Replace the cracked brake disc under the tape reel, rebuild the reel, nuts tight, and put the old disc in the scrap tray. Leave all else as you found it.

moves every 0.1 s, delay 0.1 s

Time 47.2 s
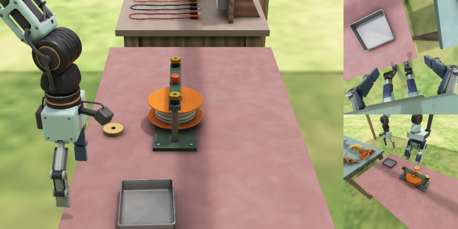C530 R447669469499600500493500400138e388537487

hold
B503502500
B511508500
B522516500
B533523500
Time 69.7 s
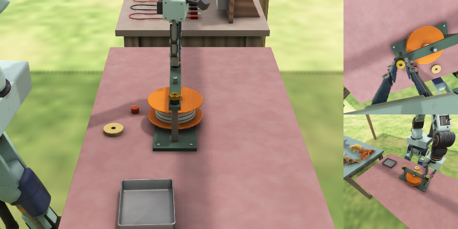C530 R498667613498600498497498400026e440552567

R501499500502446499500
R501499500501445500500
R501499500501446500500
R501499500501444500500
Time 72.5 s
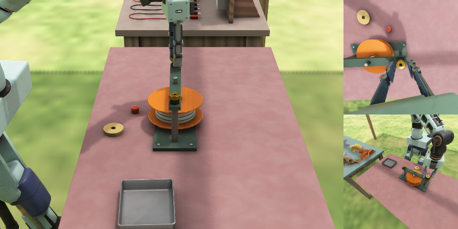C530 R498667613501600501488500599037e456560544

R500500500500555500500
R500500500500555500500
R500500500500555501500
R500499500500555501500
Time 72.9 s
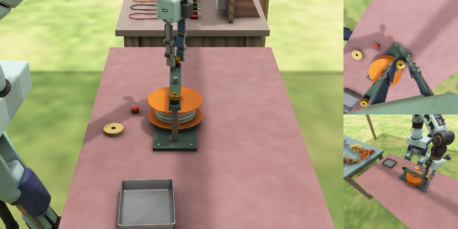C530 R498667613501600500564500577037e452556550

R500499500500555500500
R500500500500554500500e492496510
R500500500500554500500
R500500500500555500500
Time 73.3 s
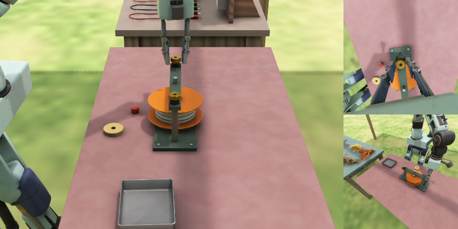C530 R498667613500600499600500504037e448554555

R500500501500555500500
R500500500500555501500
R500500500501555501500
R499500500500554500500
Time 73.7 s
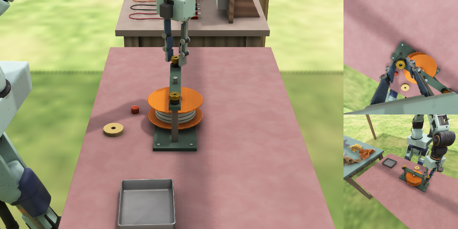C530 R498667613499600499570500429037e444552560

R499500500500554500500
R500500500500555500500
R501500499500554501500
R500500500500554501500
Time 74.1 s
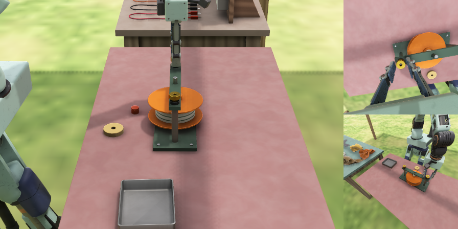C530 R498667613499600500496500400037e440551565

R500500500500554500500
R500500500500555500500
R500500500500555500500
R500501500500555500500
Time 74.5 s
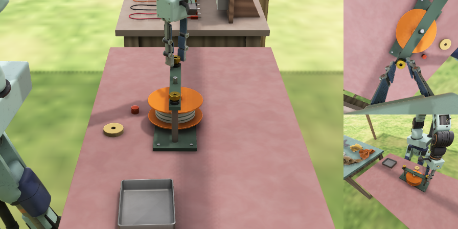C530 R498667613499600500424500436037e436551570

R500500500500554500500
R500500500500554500500
R500500500500554501500
R499500500501555501500
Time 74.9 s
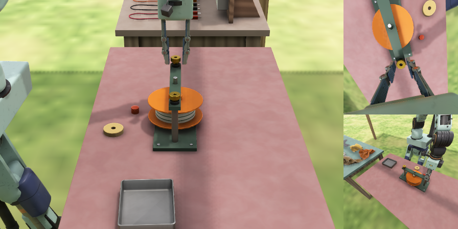C530 R498667613500600501401500513037e432551576

R500500500500553500500
R500500500500547500500
R500501501500537500463
R500501500500521500500
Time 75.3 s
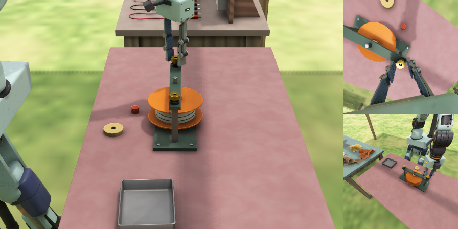C530 R498667613501600501435500576037e428553581

R500500500500508500500
R500500500500501500500
R500500500500496500500
R500499500500480500500
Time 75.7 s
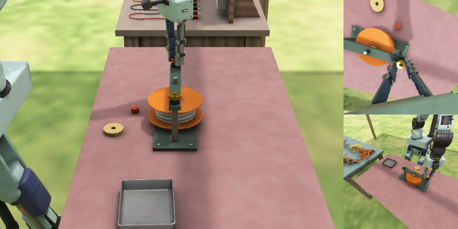C530 R498667613501600501445500584026e427553583

R500499500500464500500
R500499500500453500500
R500499500500448499500
R500499500500445499500
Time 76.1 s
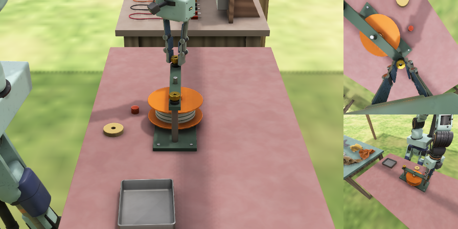C530 R498667613500600501409499540026e429552579

R500499500500446499500
R500498500500445499500
R500498500500445499500
R500498500500445498500
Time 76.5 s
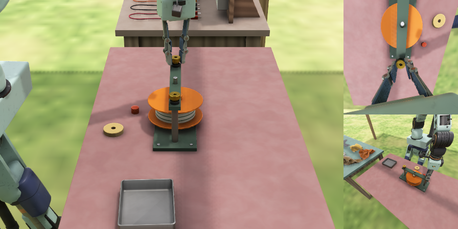C530 R498667613498600500408499460026e434551574

R500498500501446498500
R501498500501446499500
R501498500501445499500
R501497500501445499500
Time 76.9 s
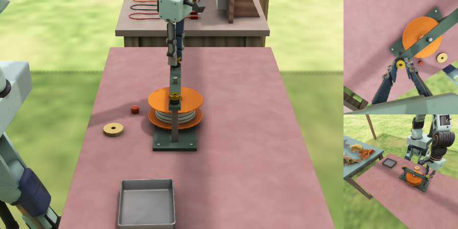C530 R498667613498600499467499406026e438551569

R501497500501445499500
R501497500501445499500
R501497500501445499500
R501497500501446499500
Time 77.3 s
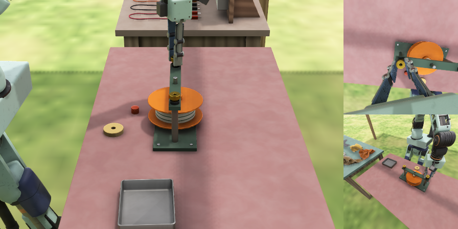C530 R498667613499600498547499412026e441552564

R501497500501446500500
R501497500501445500500
R501496501501445500500
R501496501501445500500
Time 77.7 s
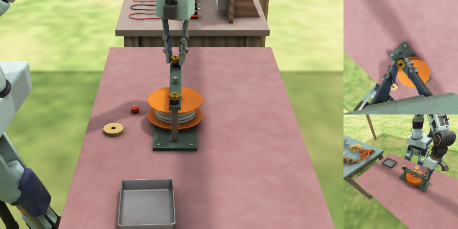C530 R498667613500600498597500475026e445553559

R500496501501445500500
R500496501501445500500e511504483
R500496500501446500500e511505483
R500496500500446500500e510506485
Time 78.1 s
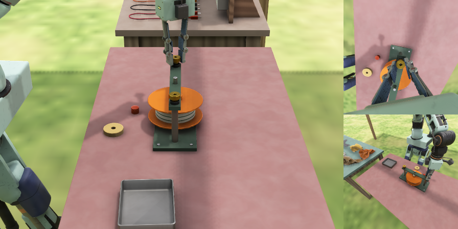C530 R498667613501600499584500554026e449554553

R500496500500446500500
R500496500500446500500
R500495500500445500500
R500495500500445500500
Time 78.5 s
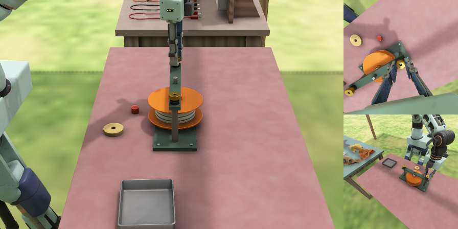C530 R498667613501600500518500598026e454558547

R500495500500446500500
R500495500500453500500
R500495500500462500500
R500495500500478500500
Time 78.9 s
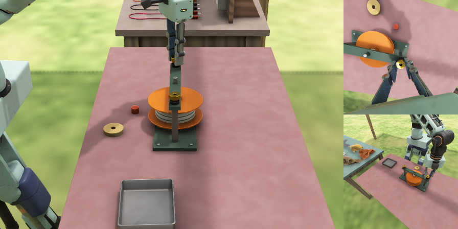C530 R498666613500600500446500584026e458562542

hold
hold
R500497499500501500511
R500499499500504500500
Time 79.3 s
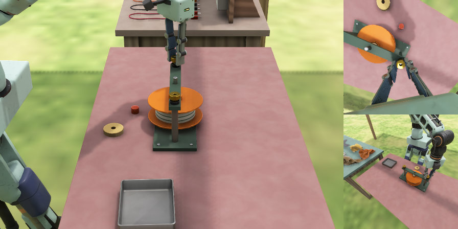C530 R498666613500600501436500577026e459563541

R499501499500519500500
R498504500500536500500
R499502500500547500500
R499500500500552501500
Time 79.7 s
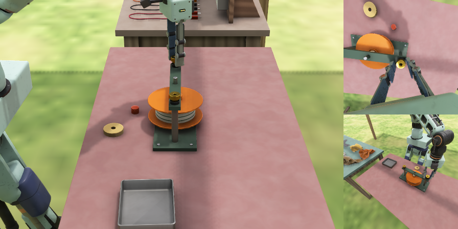C530 R498666613501600501469500595037e457561543

R499500500500554501500
R500500500500554500500
R500500500500555500500
R500500500500555501500
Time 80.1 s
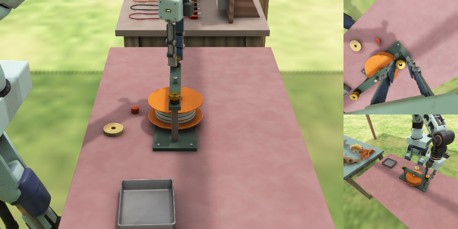C530 R498666613501600500548500588037e453557548

R500500500500554501500
R500500500500554500500
R500499500500555500500
R500499500500554500500
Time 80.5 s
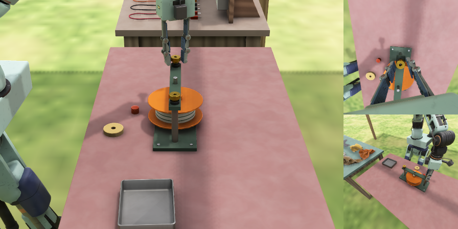C530 R498667613500600499597500525037e449554554

R500500500500555500500
R500500500500555501500
R500500500500554501500
R500500500500555500500
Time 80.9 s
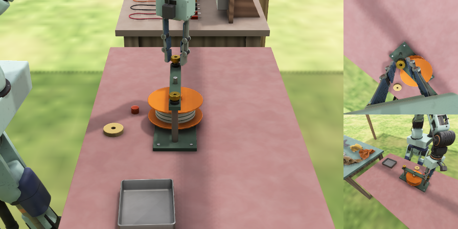C530 R498666613499600499584500446037e445552559

R499500500500555500500
R499500500500555500500
R500500500500554500500
R500500500500554500500
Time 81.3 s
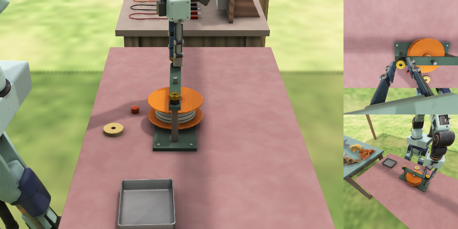C530 R498667613499600500516500401037e441551565

R500500500501554501500
R500500500501555501500
R500500500500555500500
R500500500500554500500
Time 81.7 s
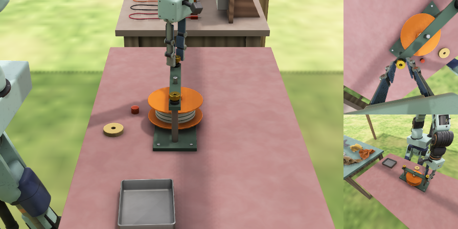C530 R498667613499600501438500421037e437551570

R500500500500554500500
R500500500500555501500e493502510
R500500501500554501500
R501500500500554500500
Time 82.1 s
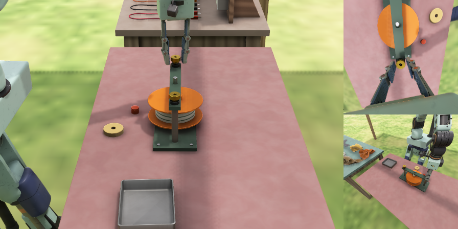C530 R498667613500600501400500492037e433551575

R500500500500555500500
R499500500500553501500
R500500500500547501500
R500500500500537500463
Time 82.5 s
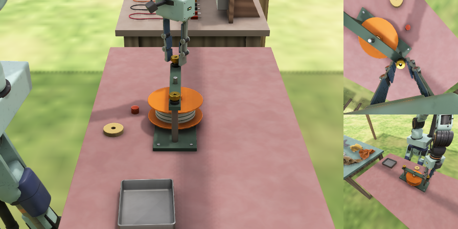C530 R498666613500600501425499566037e429552580

R500500500500522500500
R500500500500508500500
hold
R500500500500496500500
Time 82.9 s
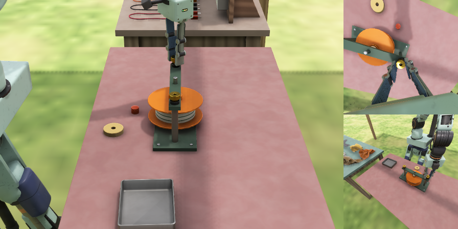C530 R498666613500600501446500584026e427553583

R500500500500480500500
R500500500500464500500
R500500500500453499500
R500499500500447499500
